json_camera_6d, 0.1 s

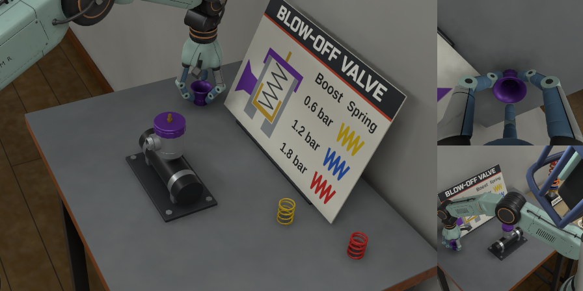R -41 -118 1457, -5 77 63, -80 -41 44, 28, tips 0 -23 146, 19 11 146, -19 10 146. Base. Camera 857, 5 -77 -63
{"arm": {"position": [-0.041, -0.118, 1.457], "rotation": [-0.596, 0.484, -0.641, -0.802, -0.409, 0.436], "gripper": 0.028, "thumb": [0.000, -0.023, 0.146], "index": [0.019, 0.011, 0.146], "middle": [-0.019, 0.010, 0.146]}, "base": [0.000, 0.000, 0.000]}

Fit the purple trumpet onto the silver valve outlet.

{"arm": {"position": [-0.040, -0.129, 1.448], "rotation": [-0.596, 0.484, -0.641, -0.802, -0.409, 0.436], "gripper": 0.011, "thumb": [0.000, -0.003, 0.136], "index": [-0.006, -0.003, 0.131], "middle": [0.006, -0.003, 0.131]}, "base": [0.000, 0.000, 0.000]}
